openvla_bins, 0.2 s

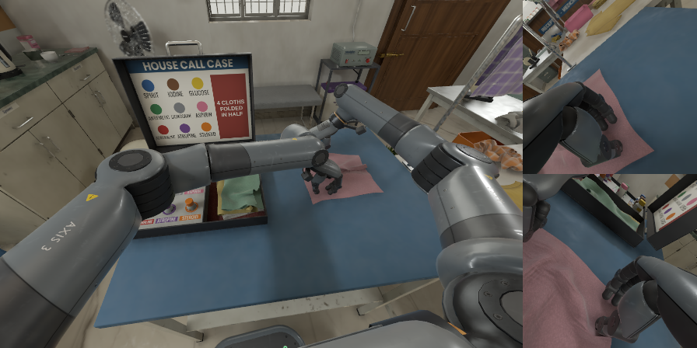R 202 -74 747, 0 70 72, -100 5 -4, 26, tips 17 23 124, 25 65 124, 6 66 124, -13 41 62. L 200 52 625, 1 70 71, -99 11 -9, 24, tips 16 -28 123, 26 -69 124, 6 -68 124, -13 -40 67. Base. Head -11 46. Camera 501, 0 -70 -72

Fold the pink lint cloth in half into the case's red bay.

121 129 128 128 128 128 33 128 128 128 128 129 129 128 128 128 128 128 129 124 131 126 128 128 128 77 129 129 128 128 128 128 128 128 128 128 128 128 128 128 128 128 128
